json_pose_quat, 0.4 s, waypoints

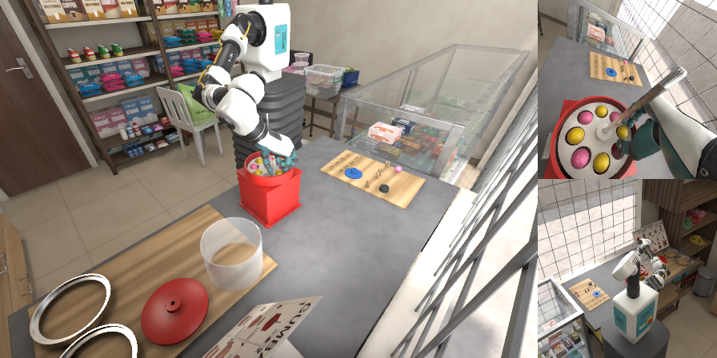R 445 -506 181, -7 6 -100, 62 78 0, 28, tips 14 25 125, 24 68 126, 6 68 125, -10 40 64, -21 39 58. Base. Camera 804 -960 584, -52 60 -61, 77 64 -3
{"arm": {"position": [0.445, -0.506, 0.181], "rotation": [0.041, -0.331, -0.943, -0.016], "gripper": 0.028, "thumb": [0.014, 0.025, 0.125], "index": [0.024, 0.068, 0.126], "middle": [0.006, 0.068, 0.125], "ring": [-0.010, 0.040, 0.064], "little": [-0.021, 0.039, 0.058]}, "base": [0.000, 0.000, 0.000]}

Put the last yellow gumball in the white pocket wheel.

{"arm": {"position": [0.451, -0.497, 0.208], "rotation": [0.038, -0.327, -0.944, -0.005], "gripper": 0.032, "thumb": [0.015, 0.025, 0.125], "index": [0.024, 0.067, 0.126], "middle": [0.005, 0.075, 0.127]}}
